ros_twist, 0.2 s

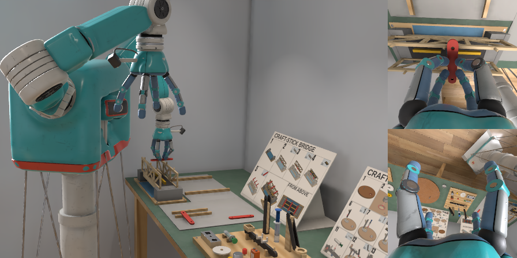R 309 -370 480, 0 0 -100, 0 100 0, 126, tips 0 -73 123, 72 0 123, 0 72 123, -72 0 123. L 162 533 148, -2 2 -100, 96 -27 -2, 20, tips 0 16 123, 17 0 123, 0 -18 123, -17 0 123. Base. Camera 541 -1416 633, -12 98 -18, 99 13 2

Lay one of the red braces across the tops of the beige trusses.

right_twist: {linear: {x: 0.000, y: 0.000, z: 0.000}, angular: {x: 0.00, y: 0.00, z: 0.00}}
right_gripper: {position: 0.126}
right_thumb: {thumb_x: 0.000, thumb_y: 0.000, thumb_z: 0.000}
right_index: {index_x: 0.000, index_y: 0.000, index_z: 0.000}
right_middle: {middle_x: 0.000, middle_y: 0.000, middle_z: 0.000}
right_ring: {ring_x: 0.000, ring_y: 0.000, ring_z: 0.000}
left_twist: {linear: {x: -0.055, y: 0.037, z: -0.003}, angular: {x: 0.00, y: 0.00, z: -0.04}}
left_gripper: {position: 0.005}
left_thumb: {thumb_x: 0.000, thumb_y: 0.000, thumb_z: 0.000}
left_index: {index_x: 0.000, index_y: 0.000, index_z: 0.000}
left_middle: {middle_x: 0.000, middle_y: 0.000, middle_z: 0.000}
left_ring: {ring_x: 0.000, ring_y: 0.000, ring_z: 0.000}
cmd_vel: {linear: {x: 0.000, y: 0.000}, angular: {z: 0.00}}
